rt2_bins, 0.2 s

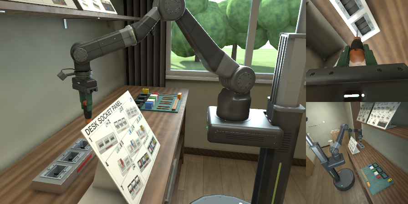R 669 239 221, 0 0 -100, 87 -49 0, 31. Base. Camera 216 1050 541, 20 -93 -32, -98 -21 0

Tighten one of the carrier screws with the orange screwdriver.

0 128 128 128 128 128 99 205 128 128 128
